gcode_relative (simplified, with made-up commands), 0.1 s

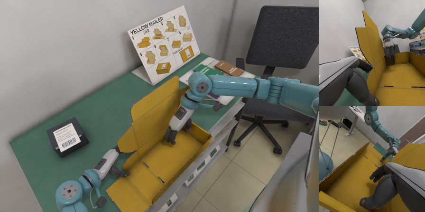R 444 -147 855, 0 -5 -100, 13 99 -5, 60, tips 15 10 124, 21 84 125, 4 86 126. L 502 52 844, -23 -65 -72, -52 71 -47, 77, tips -1 -5 123, 24 -90 128, 4 -104 126. Base. Camera 179 178 1471, 52 -45 -73, -71 -71 -6

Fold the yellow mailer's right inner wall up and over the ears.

T1 G91 G1 X0.0 Y0.3 Z-8.8 A0.1 B0.0 C-0.1 S60.5
T2 G91 G1 X-3.3 Y18.2 Z0.4 A-0.8 B1.9 C3.1 S88.7
T2 M100 (thumb) 1.5 0.3 0.1
T2 M100 (index) -1.0 -7.2 -1.2
